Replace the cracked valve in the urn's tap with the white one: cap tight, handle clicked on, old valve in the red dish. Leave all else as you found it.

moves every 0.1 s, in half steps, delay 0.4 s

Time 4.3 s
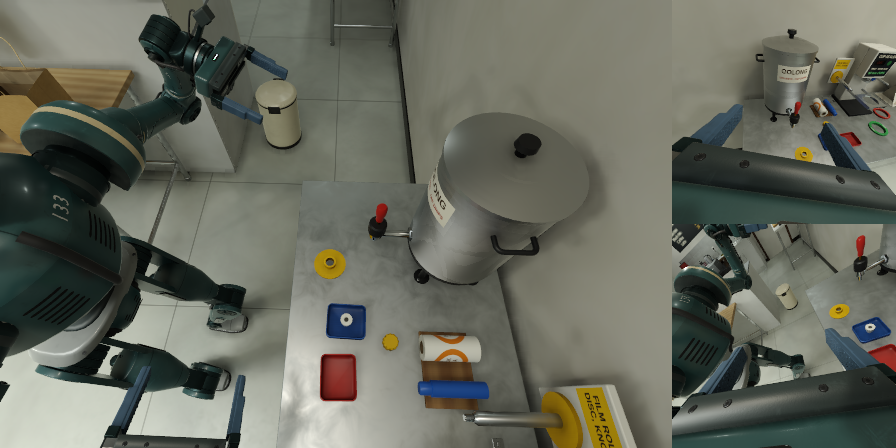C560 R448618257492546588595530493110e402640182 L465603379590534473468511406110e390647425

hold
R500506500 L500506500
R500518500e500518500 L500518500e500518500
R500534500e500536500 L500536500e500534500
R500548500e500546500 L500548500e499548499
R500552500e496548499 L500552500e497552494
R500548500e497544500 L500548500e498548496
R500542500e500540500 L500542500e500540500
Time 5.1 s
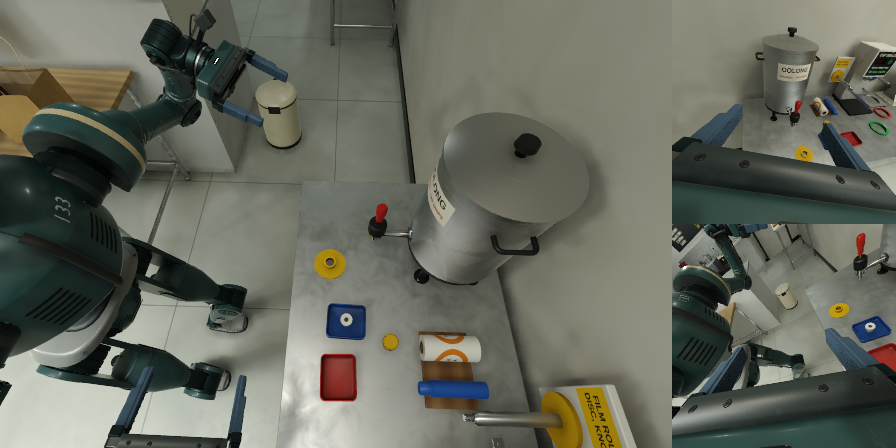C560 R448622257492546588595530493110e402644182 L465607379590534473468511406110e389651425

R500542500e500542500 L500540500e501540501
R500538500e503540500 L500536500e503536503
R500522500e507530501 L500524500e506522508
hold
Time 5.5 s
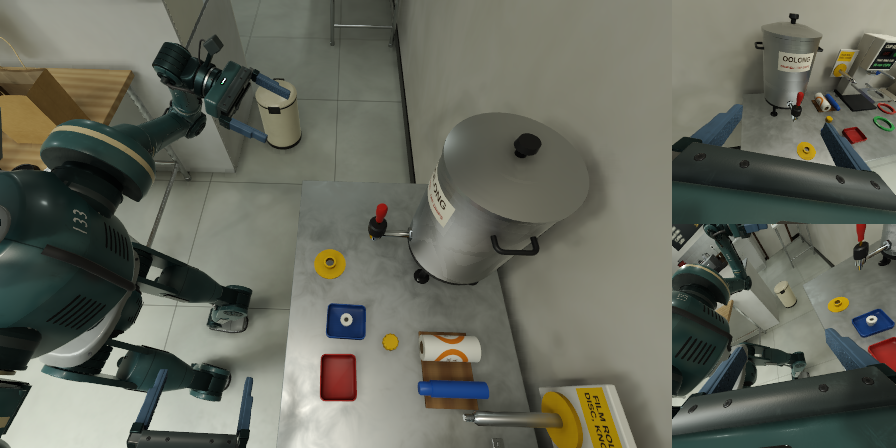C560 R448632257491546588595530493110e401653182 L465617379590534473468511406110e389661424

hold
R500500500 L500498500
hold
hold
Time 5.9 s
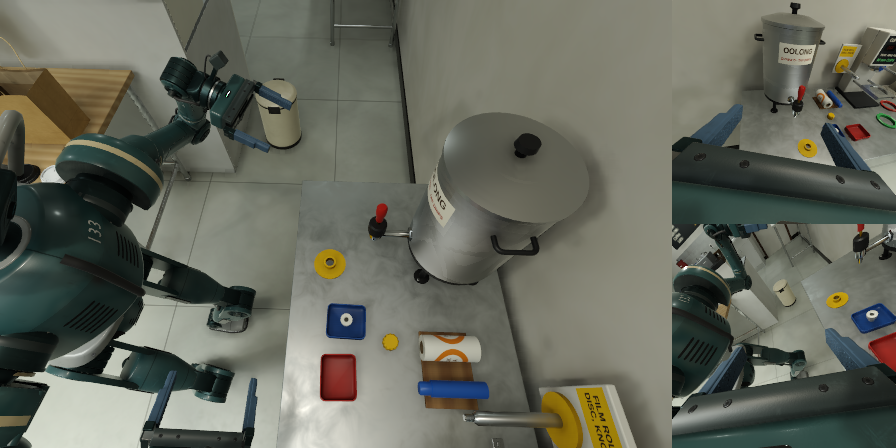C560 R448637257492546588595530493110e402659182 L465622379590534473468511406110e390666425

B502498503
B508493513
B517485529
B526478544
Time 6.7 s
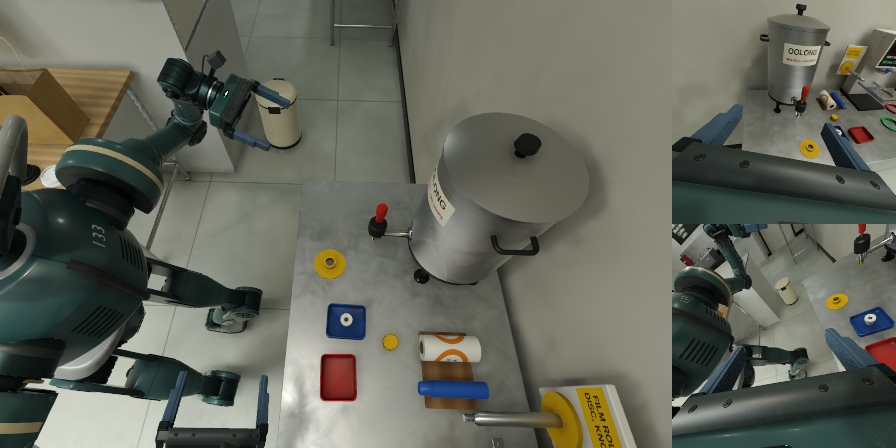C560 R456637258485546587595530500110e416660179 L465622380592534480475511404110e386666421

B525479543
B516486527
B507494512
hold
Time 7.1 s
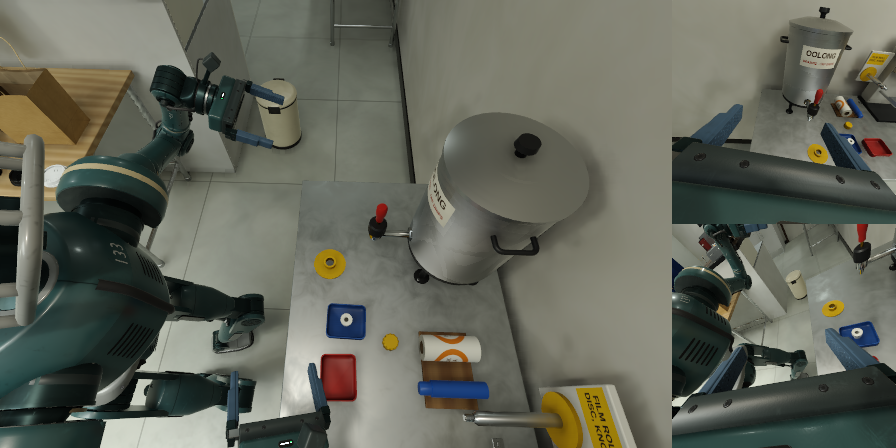C560 R474637261472546584594530515110e442660177 L464622383594534494489511401110e380666413

hold
hold
hold
hold
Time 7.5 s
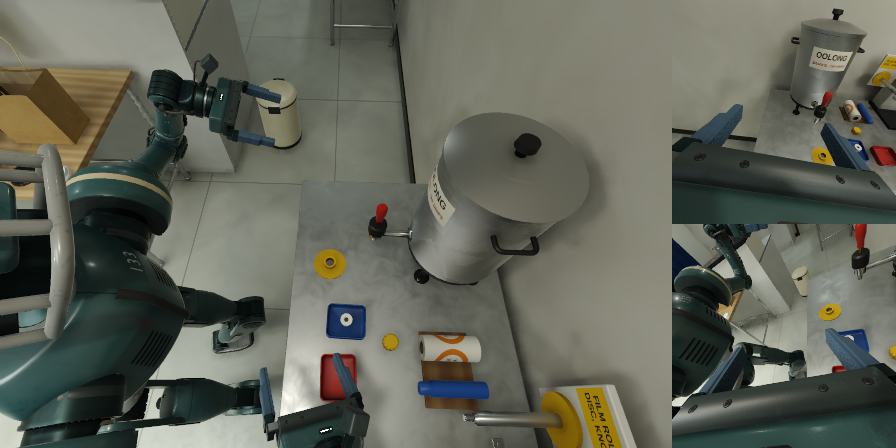C560 R482637263466546582593530521110e460660177 L463622384594534500496511401110e377666407

hold
L518520492503512503460
L538542483506528508460
L554566474509542511460
L564580470510550512464
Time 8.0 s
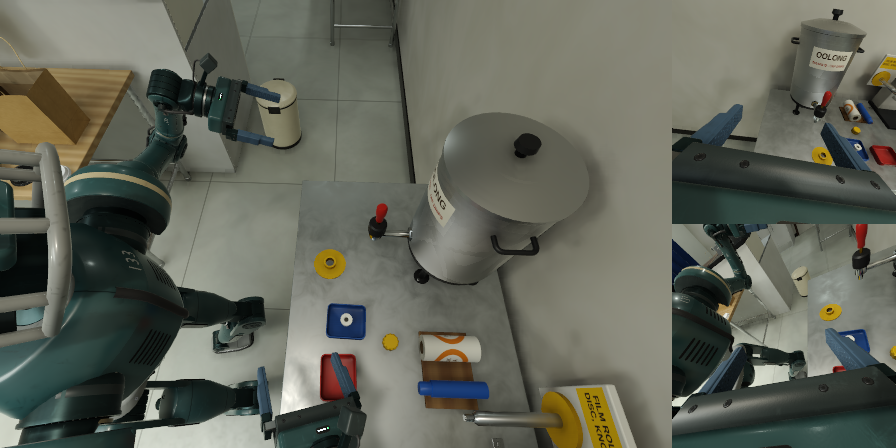C560 R481637263466546582593530521110e459660177 L463622384594534500496511401110e377666407

L573590467512556514500
L574590465513558515500
L559568473512546511500e518438531
L538540483507530507500e515440525
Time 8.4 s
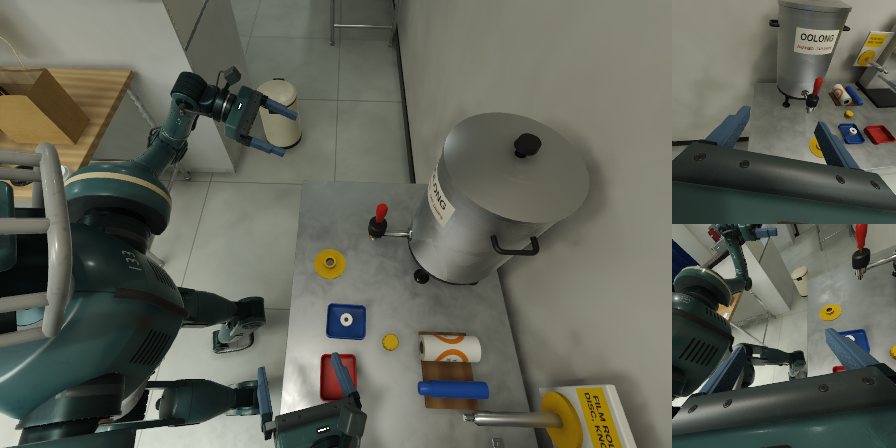C560 R481637263466546582593530521110e459660177 L471632380590540481474515405086e377667406

L526528486506522505500
L528524485504522504500
L528526488503520506500e526440516
L528524494504520507500e534464510
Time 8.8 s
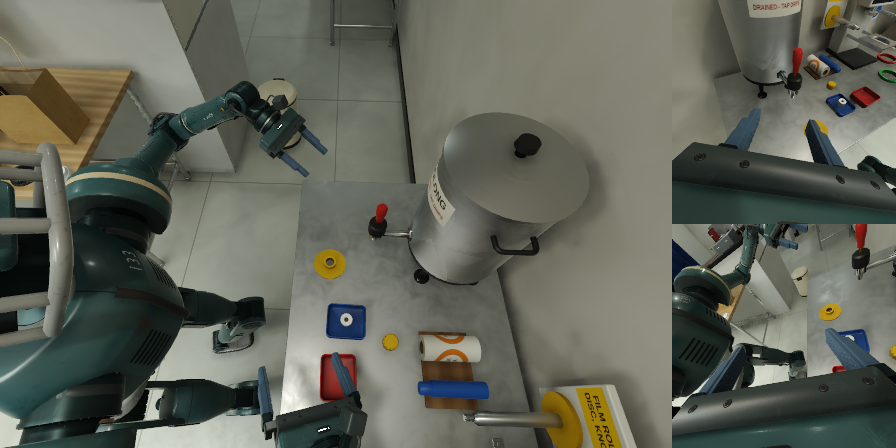C560 R481637263467546582593530521110e459660177 L486649374572551454438518423064e381656412

L531520493506522505500e562514495
L539514485504526507500
L543512480506528508500
L543510480507528507500
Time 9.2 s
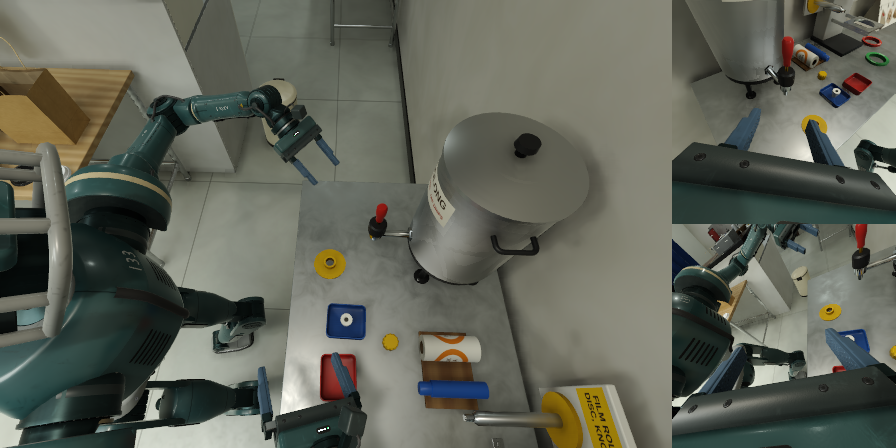C560 R481637263467546582593530521110e459660177 L491654371562556445427517434064e386646415

L552502480509534508500
L567490475509542511500
L578480469510548512500
L571476471512544511500
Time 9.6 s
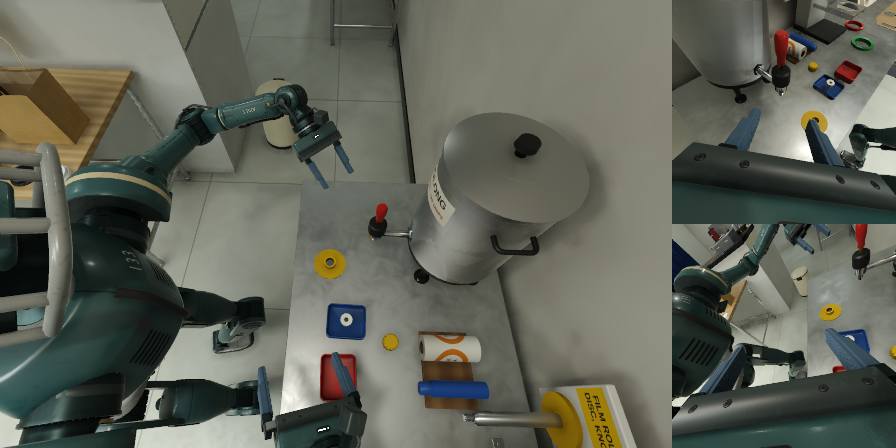C560 R481637263466546582593530521110e459660177 L500657368547561436414515451064e406655410

L557478477510536510500
L549482483509530508500
L540496478507532507500
L526514467509534508500
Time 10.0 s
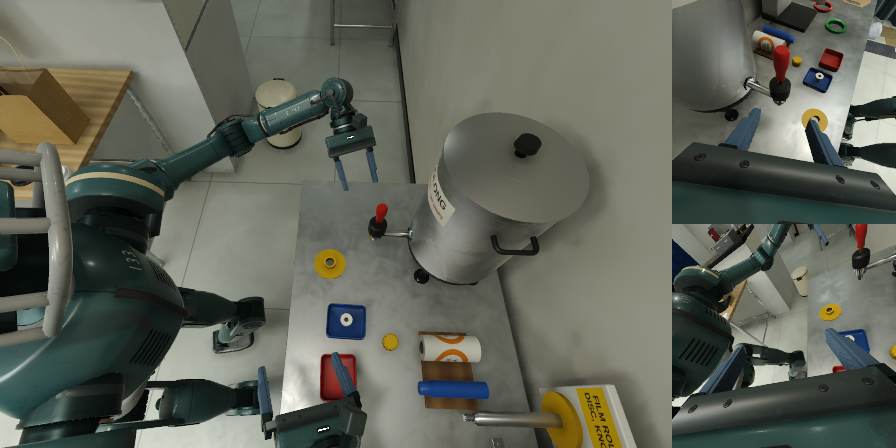C560 R481637263467546582593530521110e459660177 L513654363523567430403510479064e429653401

L507528466507530510500
L496530472504524507500
L495522485503514503500
L497510494
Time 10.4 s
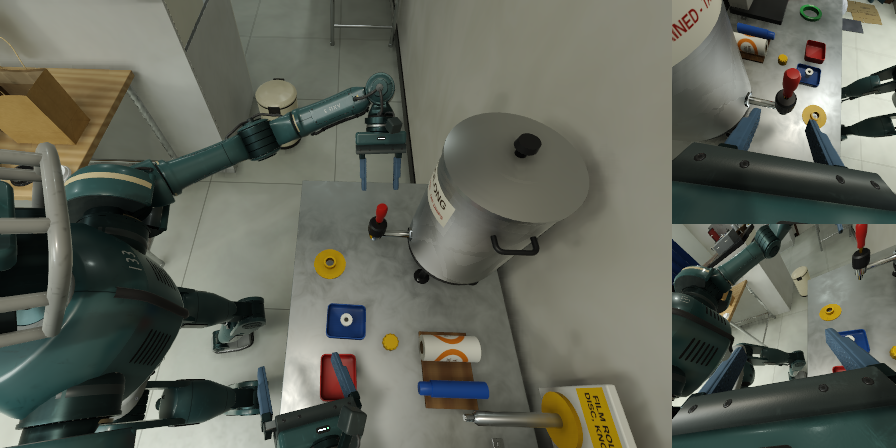C560 R481637263467546582593530521110e459660177 L522652358501572431400505504064e450637385

hold
L501502501500500500500
hold
hold
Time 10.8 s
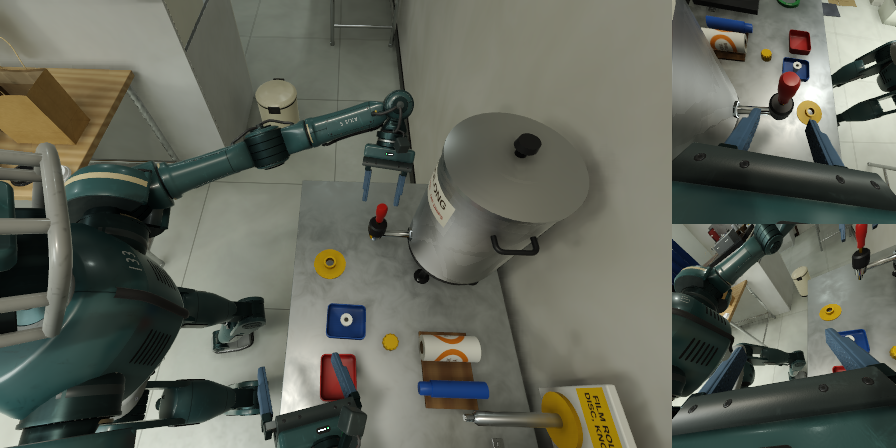C560 R481637263466546582593530521110e459660177 L522657353487574434402500519064e457632374

L499502499500500500494
L498514487
L496530472
L495542459
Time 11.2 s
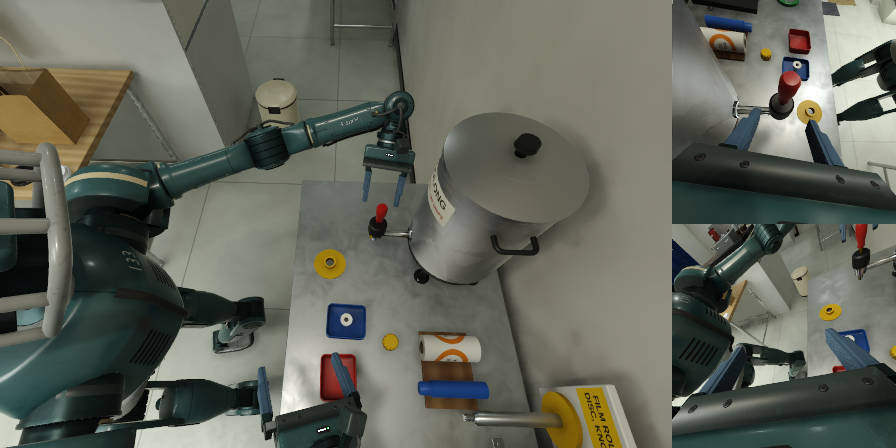C560 R481637263466546582593530521110e459660177 L522657353487574434402500519064e457632373

L494550453
L496546458
L498536465
L498528473
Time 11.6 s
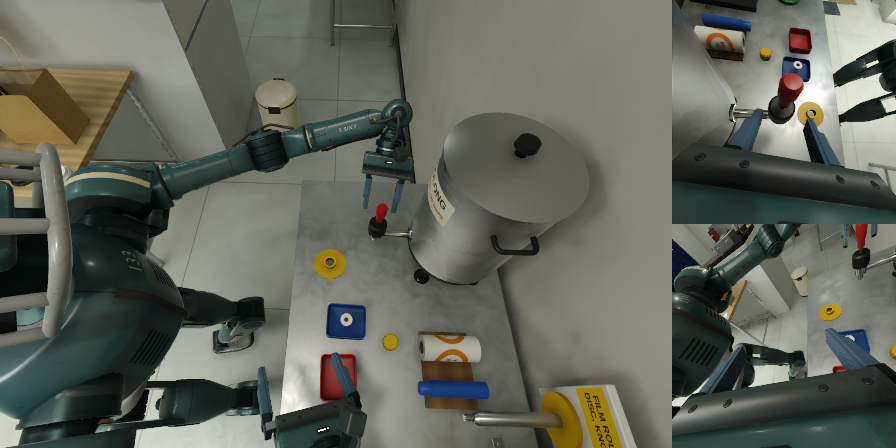C560 R481637263466546582593530521110e459660177 L521663348487574434402500519058e456639376

L498520482
L498510490
hold
L500500500
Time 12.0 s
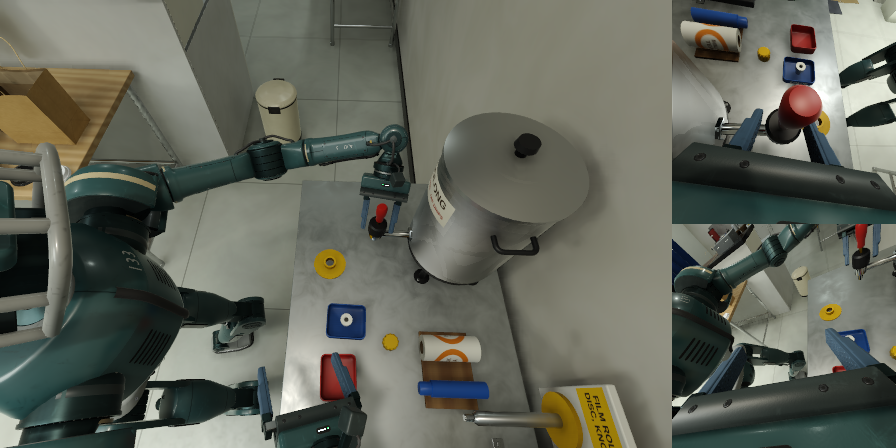C560 R481637263466546582593530521110e459660177 L521670341487574434402500519058e455645376

hold
L500502500500500500460
L500504500500500500460
L500506500500500500460
L501506501500498500500
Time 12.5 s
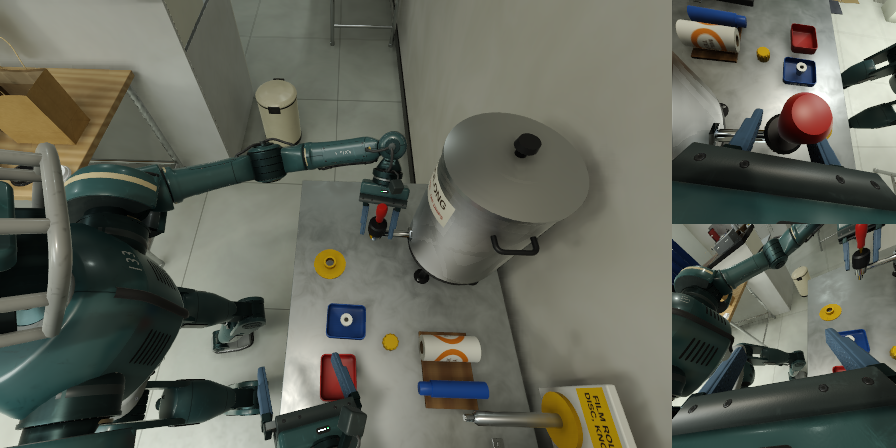C560 R481637263466546582593530521110e459660177 L521672339487574434402500519058e454647376

hold
L500500500500494500460
L501498499500490500460
L503498500500484500490
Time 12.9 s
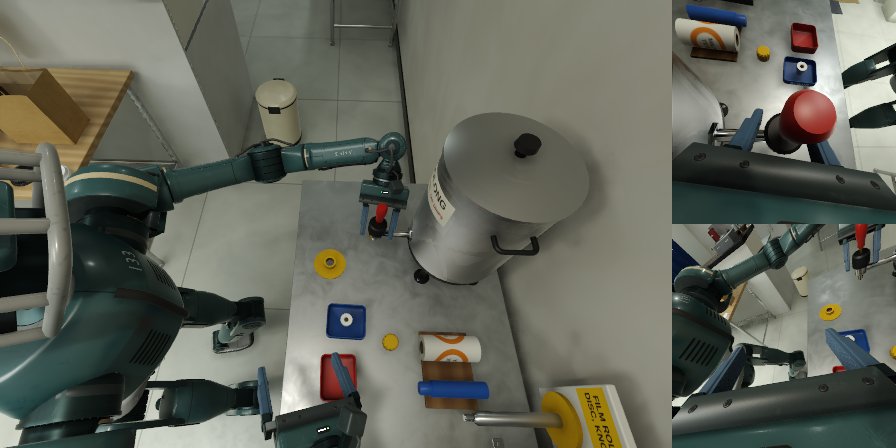C560 R481637263466546582593530521110e459660177 L521673339487574434402500519053e454648376

L504498498500476500490
L507498498500464500490
L510498501500450500500
L514498502500426500500e445544550
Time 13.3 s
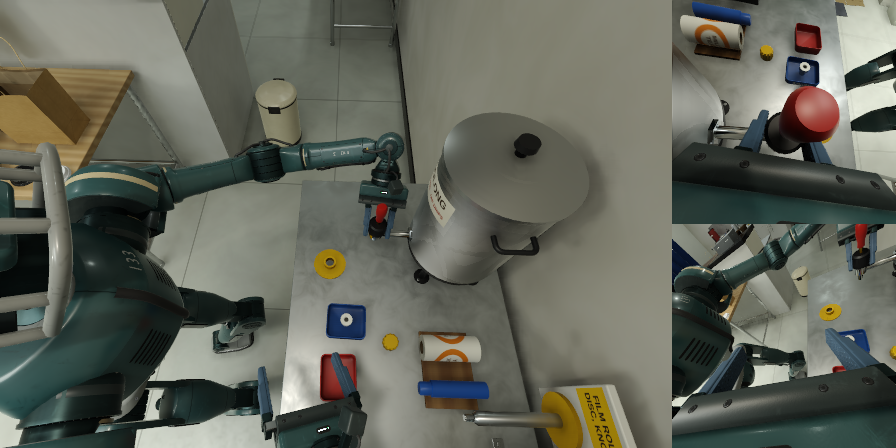C560 R481637263466546582593530521110e459660177 L521673339490574434401500514043e453649377

L517498505501404501500e434544553
L519498509500392500500e436534547
L516498512500392500500e454528528
L513498515499394501500e478524506
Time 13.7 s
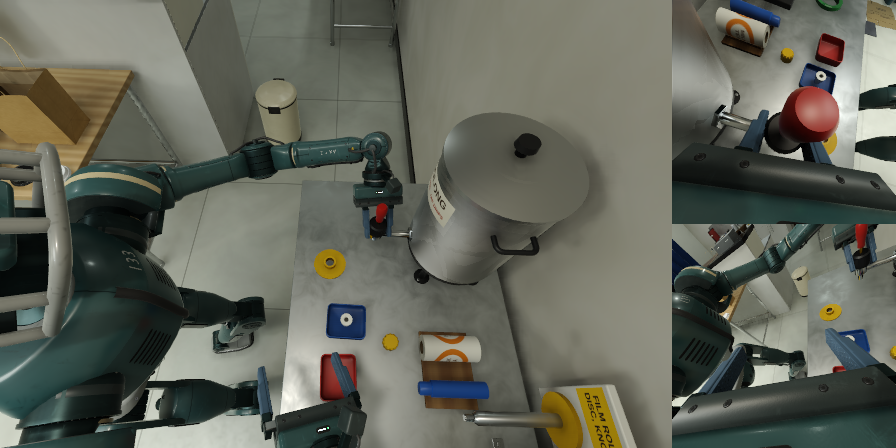C560 R481637263466546582593530521110e459660177 L522673339510574434401500485043e447654383

L510498515499396501500
L508498518499392501500
L505498518497390500500
L502500518497390500500e558484447
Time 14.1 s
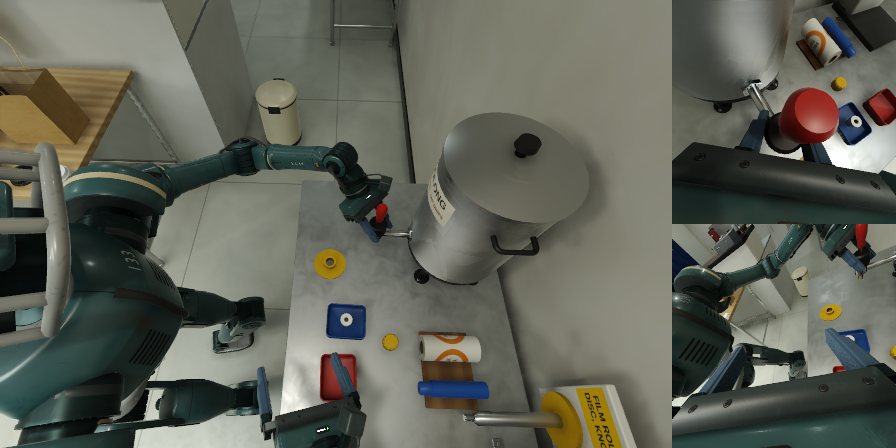C560 R481637263466546582593530521110e459660177 L526673341556575465447500415043e434663392

L498500517497388500500e569448450
L493500516497388500500e573422448
L491500516497390500500e572418436
L488502513497392500500e563416430
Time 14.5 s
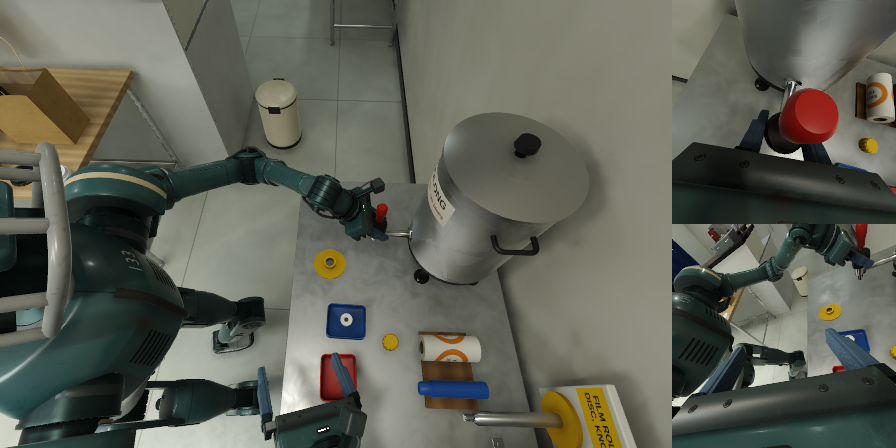C560 R481637263466546582593530521110e459660177 L526673344566575508512501401043e438665387

L487502507497398500500e553390432
L486502506499410499500e543390434
Re500500500 L489502503499430499500e527422440
Re499494499 L493500502499454499500e513458457
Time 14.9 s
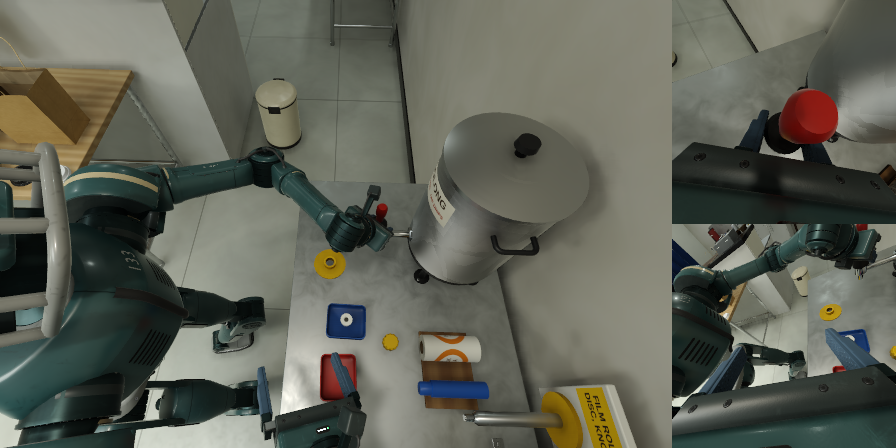C560 R481637263466546582593530521110e459660177 L524673348535574557585501447043e456647372

L497500500499480499500
hold
hold
L501500501499500499514
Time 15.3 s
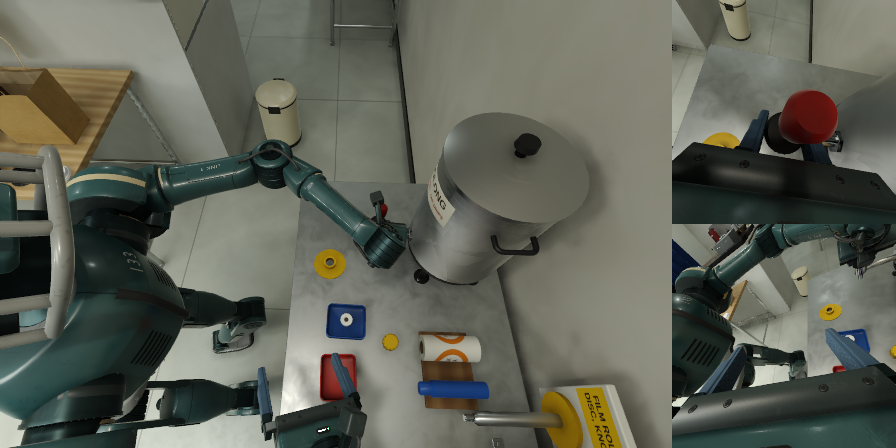C560 R481637263466546582593530521110e459659177 L522673349503574567600501495043e462630360

hold
L500500500499502499500e500488503
L500500500500504500500e499486504
L503500500500510500500e496486510
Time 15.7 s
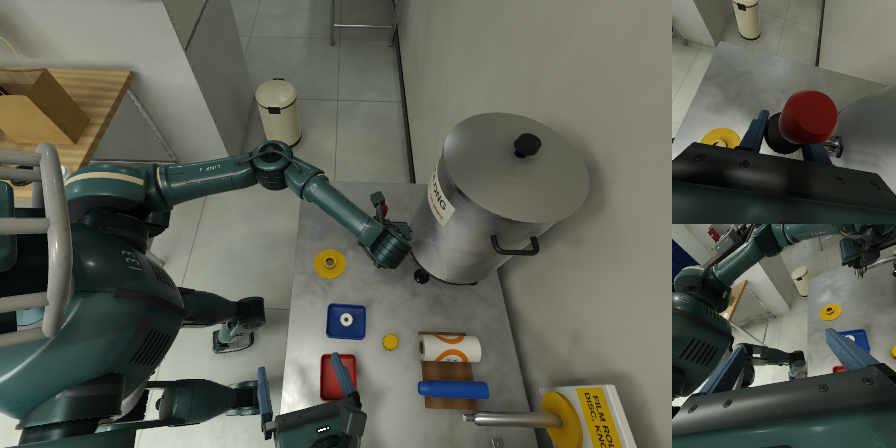C560 R481637263466546582593530521110e459659177 L522673349501574567600501498043e463630359

L504500498500526500500e491476524
L508500497500546500500e483454539
L513500498500574500500e469448565
L515498495500598500500e456464590
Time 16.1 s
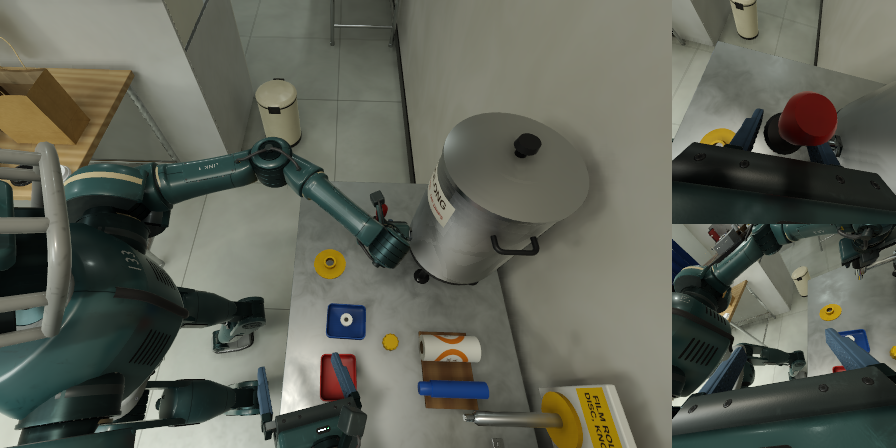C560 R481637263466546582593530521110e459659177 L522673349503574567600500496057e463628360

L512500490500612500500e444490606
L512498484499614499500
L509500481499614499500
L508498480500610500500
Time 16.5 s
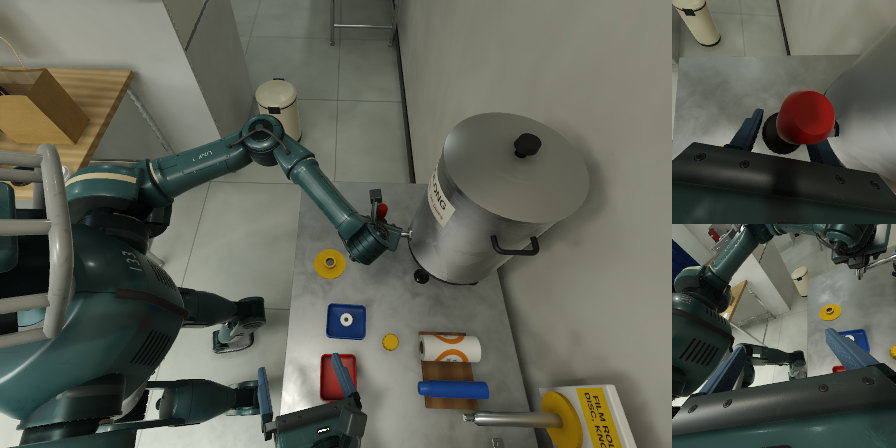C560 R481637263466546582593530521110e459660177 L525673348535574557585500447057e456619373

L504500481500600500500
L501500484500586500500e448504547
L498500487500580500500
L498498487500574500500
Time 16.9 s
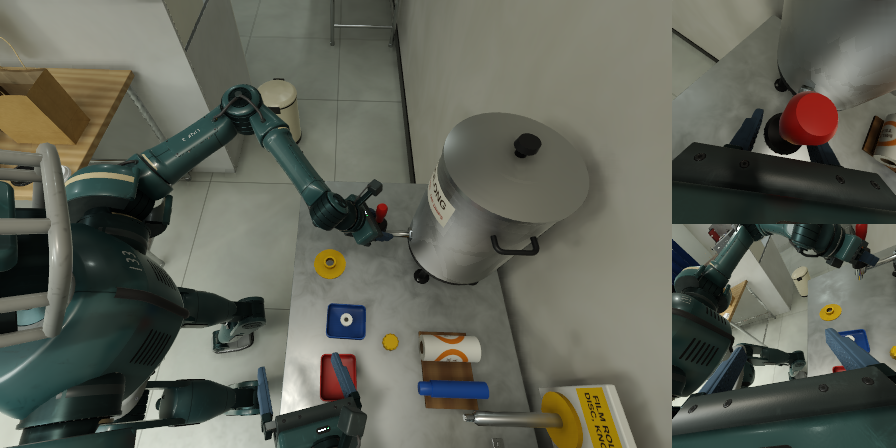C560 R481637263466546582593530521110e459660177 L526673345564574519528500404057e445620390

L497498489500570497500
L495500490500568497500
L494500492501572499500e510552498
L491500492501576501500e521554487
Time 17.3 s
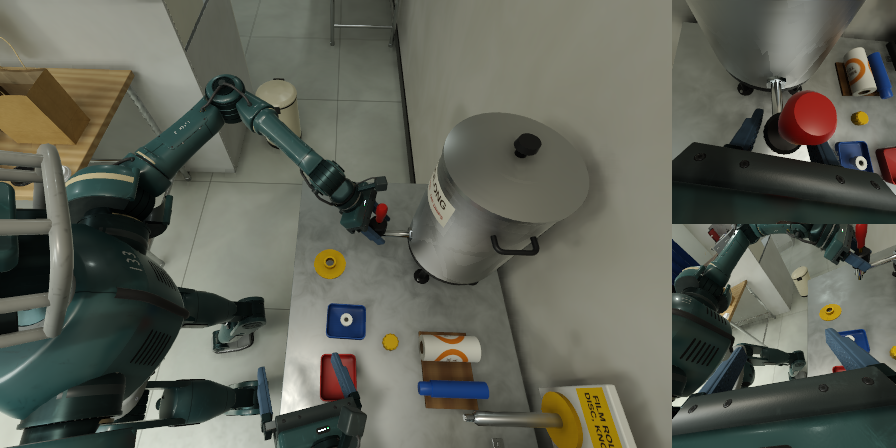C560 R481637263466546582593530521110e459660177 L526673342561575474461500408057e433622401

L488502492500578500500
L487500490500588497500
L483500492501596499500
L483502495500590500500
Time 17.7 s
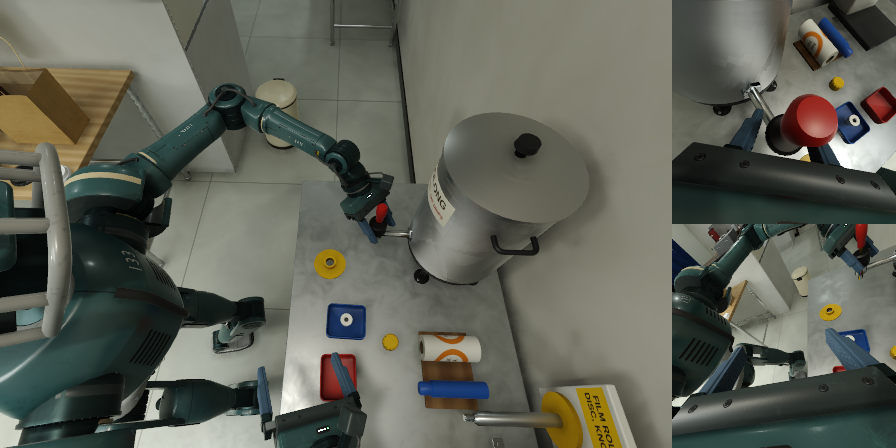C560 R481637263466546582593530521110e459659177 L525673340544575450425500434057e433628402

L487502499500572500500
L492500500501546499500
L496498502501520499500
hold
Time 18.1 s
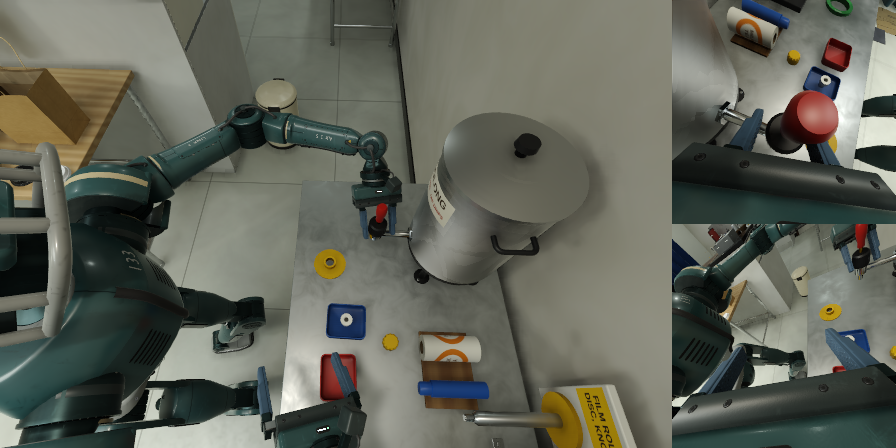C560 R481637263466546582593530521110e459659177 L522673339501574433400500499057e447635388

hold
L500500500500500500460
L500498500500498500460
L500498500500498500460
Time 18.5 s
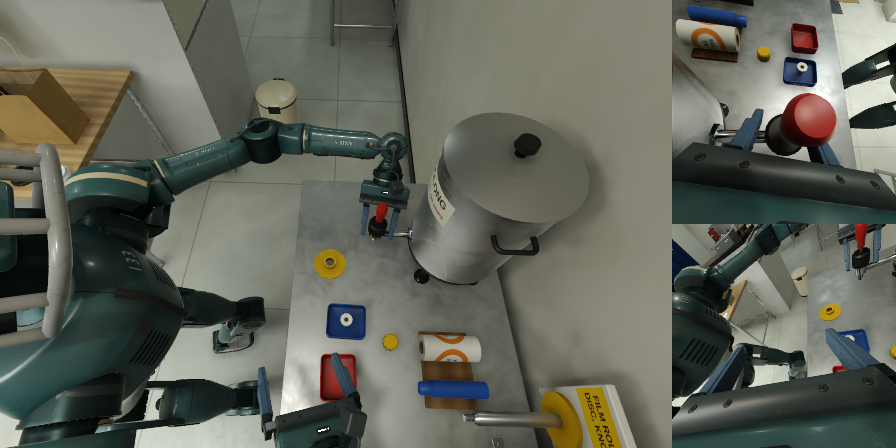C560 R481637263466546582593530521110e459659177 L521672339487574434402500519057e453634381

L501498501500496500460
L501498501500490500490
L504498501500474500490
L509496503500454500490
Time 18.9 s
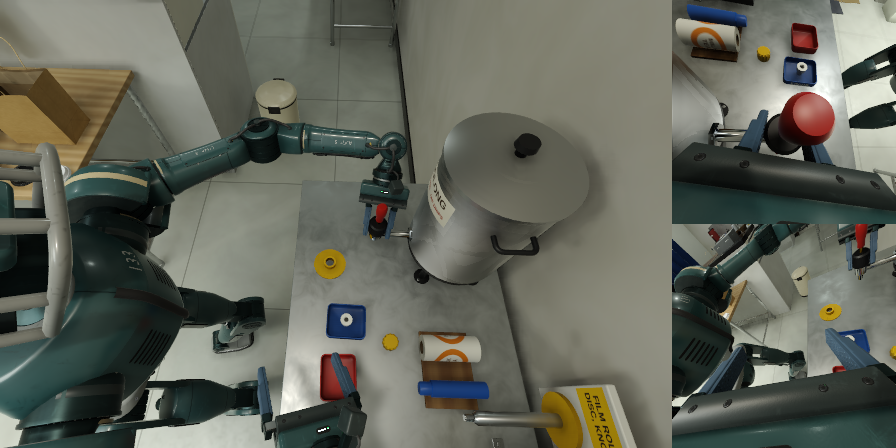C560 R481637263466546582593530521110e459659177 L521672339488574434402500519044e452634382

L514496502500426500500
L517496505500404500500e426486579
Re500500500 L517496508500404500500e433458563
L513496510500416500500e454432537
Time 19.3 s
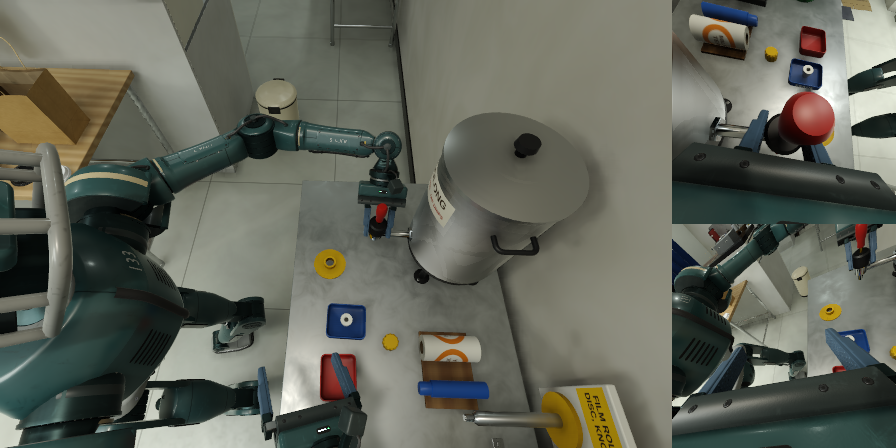C560 R481637263466546582593530521110e459659177 L521673339496574433400500506043e450635385

L510496510500422500500e471414516
L509496508499430501500e486408498
L506496508497438500500e495414485
L504496507499442501500
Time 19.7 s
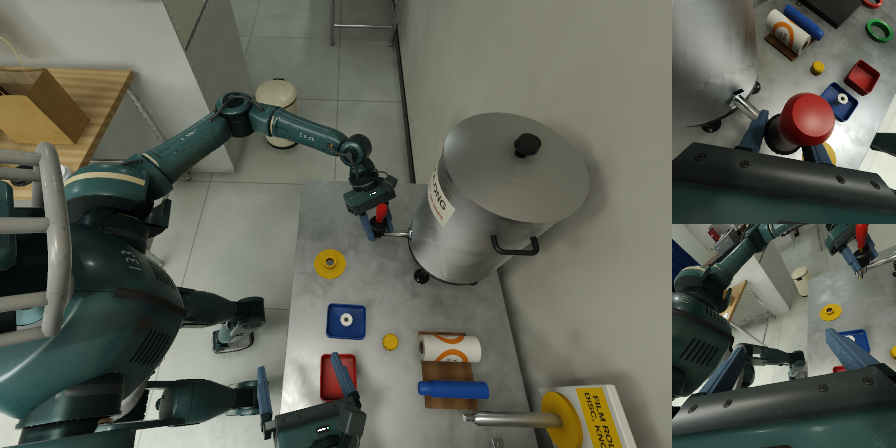C560 R481637263466546582593530521110e459659177 L525673340540575447420501440043e434628401

L503496508499442501500
L502496510499438501500
L502496510499432501500
L500496511497428500500
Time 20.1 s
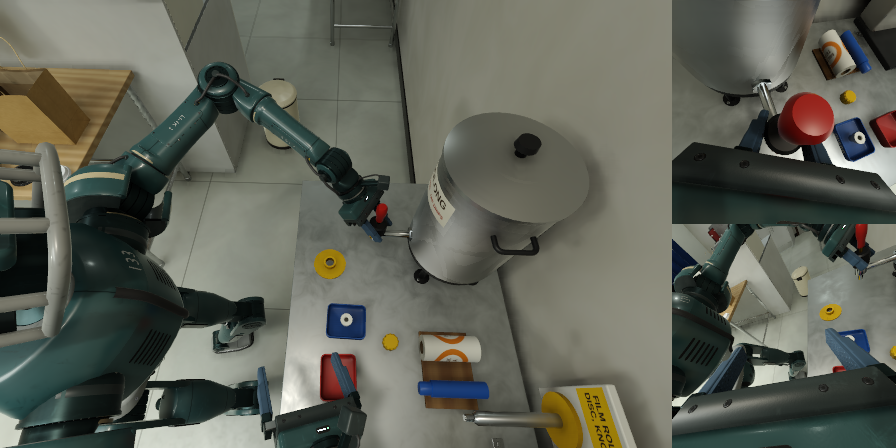C560 R481637263466546582593530521110e459659177 L526673342559575468451501413043e433614400

L499496513497416500500e548486446
L496496516497398500500e563486422
L492498517497386500500e569492403
L488498516497384500500e566506398
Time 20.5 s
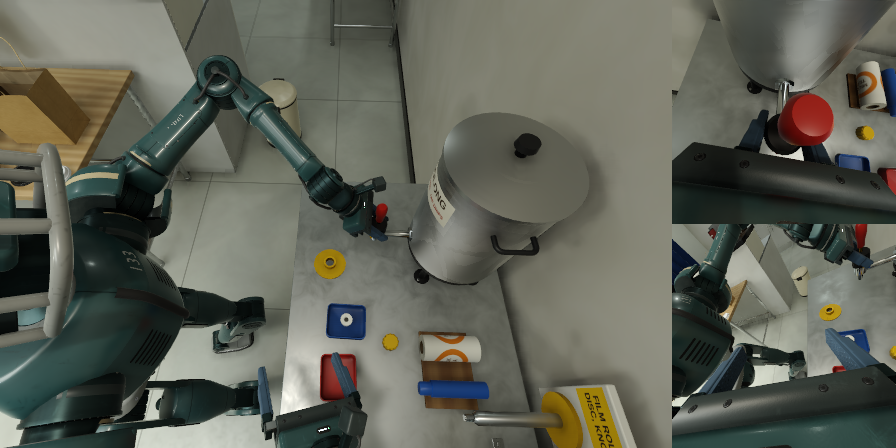C560 R481637263466546582593530521110e459660177 L527672344567574498495501400043e436606394

L485498513497384500500e559520399
L483498509497384500500e552532401
L485498505499404499500
L487498502499428499500
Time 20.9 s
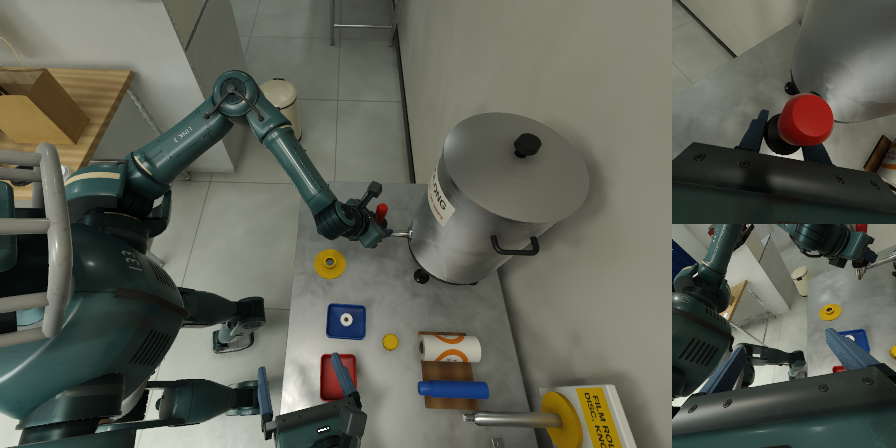C560 R481637263466546582593530521110e459659177 L525672348547574548570501429043e452604373

L492498500499456499500
L496498499
hold
L499498499499498499500
